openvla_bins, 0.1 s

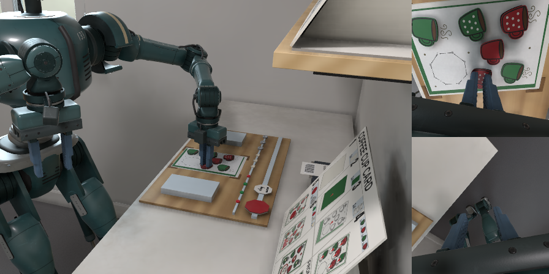R -293 56 780, -4 92 40, -78 22 -59, 45. L 1 76 1246, -3 92 39, 82 25 -51, 11. Base. Camera 588, 3 -92 -39

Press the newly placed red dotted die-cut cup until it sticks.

128 128 128 128 128 128 104 128 126 127 128 128 128 24 128 128 128
